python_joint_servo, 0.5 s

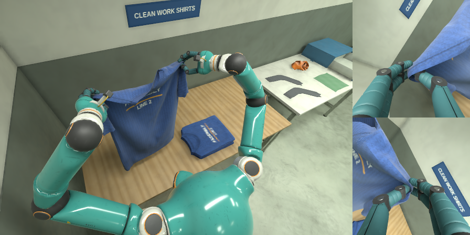R joints 121 66 -37 96 81 -84 73, 478 -122 705, 84 42 -34, 50 -38 78, 0, tips 0 -9 146, 12 3 147, -12 4 148. L joints 116 78 -24 106 -100 101 -102, 415 251 702, 93 -17 -34, -37 -51 -77, 0, tips 0 6 146, 12 -5 147, -12 -4 148. Torso joints 475. Base. Camera -76 219 1099, 56 -33 -76, -47 -88 4
right.servo_j([2.114, 1.158, -0.645, 1.677, 1.420, -1.474, 1.270])
right.gripper.move(0.000)
right.move_thumb(0.000, -0.009, 0.146)
right.move_index(0.012, 0.003, 0.147)
right.move_middle(-0.012, 0.004, 0.148)
left.servo_j([2.023, 1.366, -0.412, 1.844, -1.745, 1.771, -1.785])
left.gripper.move(0.000)
left.move_thumb(0.000, 0.006, 0.146)
left.move_index(0.012, -0.005, 0.147)
left.move_middle(-0.012, -0.004, 0.148)
torso.move(0.475)
base.move(0.000, 0.000, 0.000)

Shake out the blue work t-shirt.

right.servo_j([2.063, 1.106, -0.697, 1.566, 1.299, -1.363, 1.160])
right.move_thumb(0.000, 0.021, 0.128)
right.move_index(0.012, -0.020, 0.134)
right.move_middle(-0.012, -0.020, 0.134)
left.servo_j([2.080, 1.323, -0.527, 1.893, -1.842, 1.766, -1.671])
left.move_thumb(0.000, -0.025, 0.126)
left.move_index(0.012, 0.018, 0.134)
left.move_middle(-0.012, 0.020, 0.133)
torso.move(0.476)
